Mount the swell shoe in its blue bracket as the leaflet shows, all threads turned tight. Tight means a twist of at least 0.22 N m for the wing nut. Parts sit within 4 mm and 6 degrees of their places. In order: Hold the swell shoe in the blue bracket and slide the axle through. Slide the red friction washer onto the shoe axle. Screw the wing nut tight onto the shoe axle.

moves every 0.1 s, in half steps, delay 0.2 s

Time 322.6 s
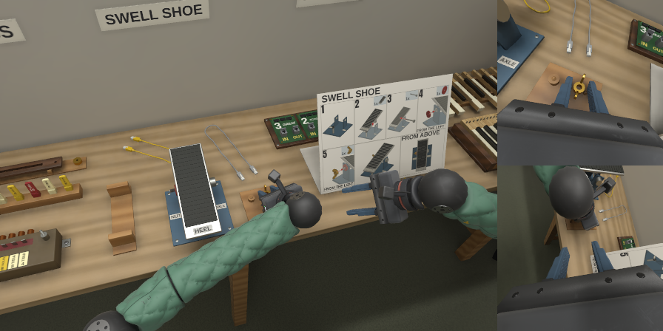C549 R562679375433567533479440577043e708699335 L516713408465562570589500545029e432695298

hold
hold
hold
hold
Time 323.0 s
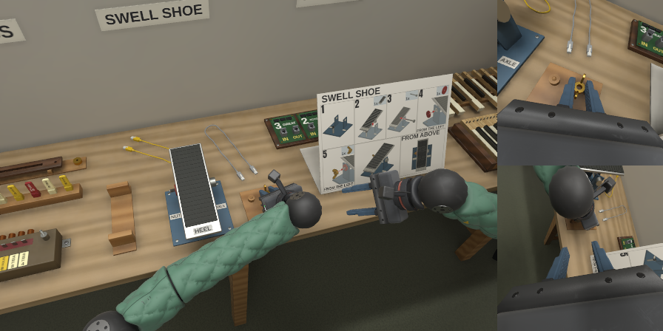C549 R562679375433567533479440577043e708699335 L516713408464562570589500545019e432695298

hold
hold
hold
hold
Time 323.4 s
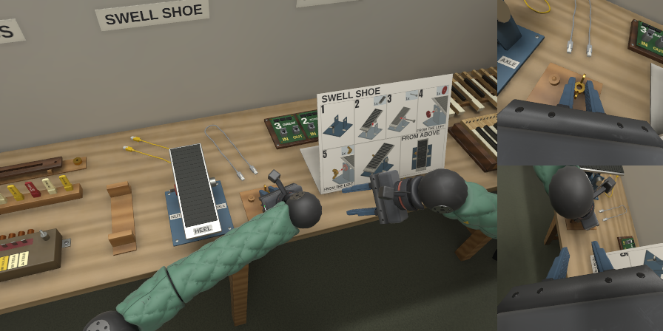C549 R562679375433567533479440577043e708699335 L516713408464562570589500545019e432695298

hold
hold
L499490498
L496478497498498496500
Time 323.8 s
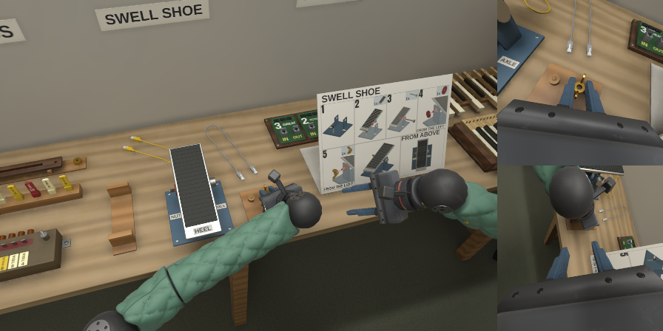C549 R562679375433567533479440577043e708699335 L516713408464562570589500545019e432695298

L494458497497494490500
R496496497 L490442494493488483500
R486500503 L484430490490484476500
R467504510 L477428490487480471500
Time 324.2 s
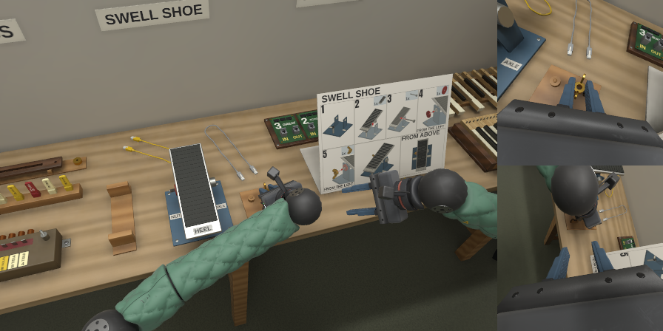C549 R562679375433567533479440577043e708699335 L515710408465564569588498547019e432693298

R437512522 L465430489486480469500e498488501
R412516530 L458438488486478469500e495488498
R399518535 L450444486487478471500
R395516537 L448448482487480471500
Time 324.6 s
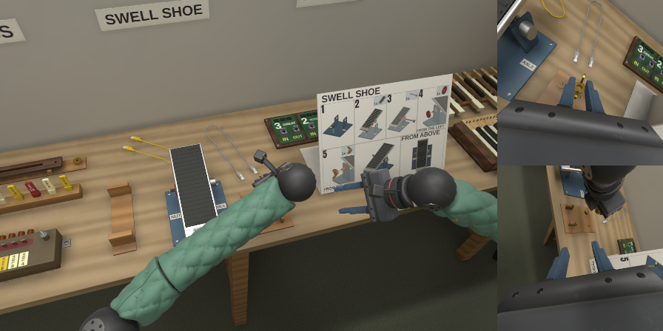C549 R555680378433567533479440577043e701701339 L511696406470575559580486558019e432690299

R393516537 L443452482486480469500e482492487
R395514537 L439458482486478469500e472472481
R393514537503500501500 L434462482486478469500e471476479
R394516535 L433468480487480471500e465480471
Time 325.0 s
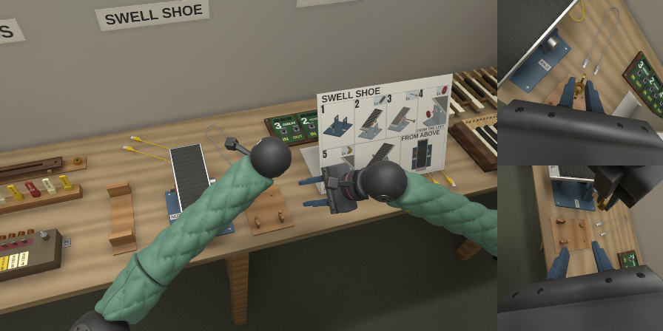C549 R534685386433567533478441578043e681704349 L501686404480586547566477571019e429688296

R395520537 L433476483487480471500e464478469
R396520538 L431478484487478471500
R394522539 L428482483486478469500
R398524537 L428488483486480469500
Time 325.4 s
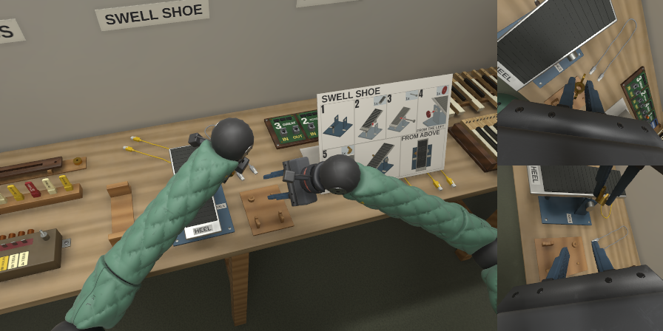C549 R513689394433567533478440577043e661706356 L487681400493593536549472582019e420681290

R400532538 L428490483486480469500e475510473
R411536537 L431496484486478469500e469494466
R428536531 L431498484487478471500e472500467
R449530524 L432502486487480471500e479514473
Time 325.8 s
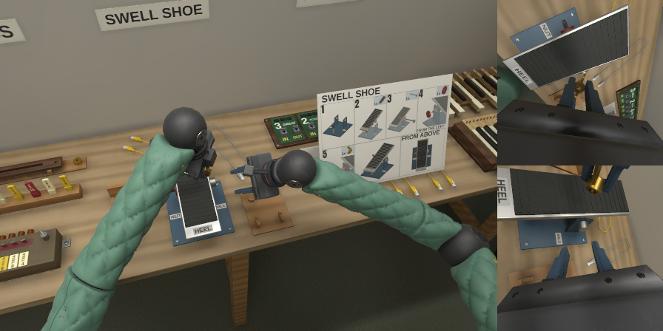C549 R491695402433567533478440577043e641707359 L472678397510596527529472591019e414682283

R472524515 L433512488486480469500e486532478
R487512509500500500460 L435518491486480469500
R498500501500500500460 L437526492487478471500
R502498499500500500462 L440534493487478471500
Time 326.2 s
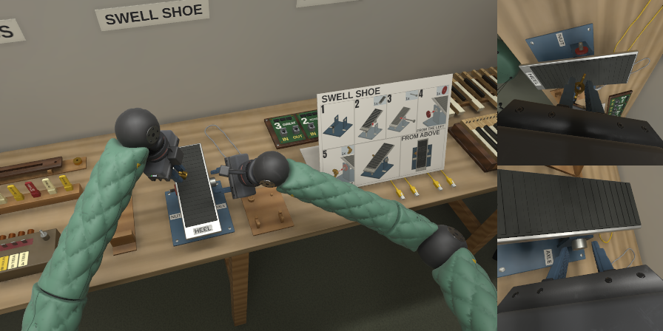C549 R478702407433567533478440577043e630709359 L457680395527594520509476597019e408684276

L452542498487478471500
L463552503487480471500
L480562508487480471500
L495566512488482472500
